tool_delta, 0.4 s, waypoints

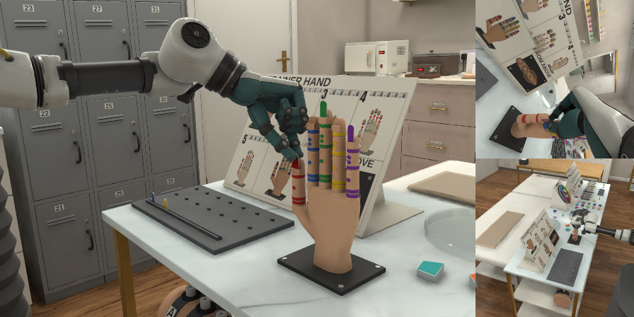R 81 157 667, 38 85 -38, 83 -13 55, 0, tips 15 36 125, 17 51 125, 6 45 62, -11 43 56, -22 42 51. Base. Camera 331, -1 24 97, 100 5 0

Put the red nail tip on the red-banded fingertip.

R500500501500500500513t500494499i497519500m500499506r500498506l501498505
